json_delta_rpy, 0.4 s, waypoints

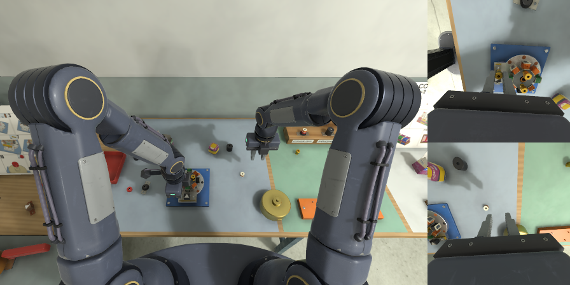R 497 -172 924, 0 0 -100, 0 -100 0, 29. L 369 127 884, 1 1 -100, 100 -4 1, 17. Base. Head 0 52. Camera 49 -1 1591, 61 0 -79, 0 -100 0

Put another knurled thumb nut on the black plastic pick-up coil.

{"right": {"position": {"x": 71.1, "y": -152.1, "z": -0.5}, "rotation": {"roll": -0.2, "pitch": -0.1, "yaw": -0.1}}, "left": {"position": {"x": 0.0, "y": 0.7, "z": 0.4}, "rotation": {"roll": -0.5, "pitch": 0.1, "yaw": 0.0}, "grip": 0.08}, "base": {"forward": -0.1, "left": -0.1, "turn_left": 0.0}}
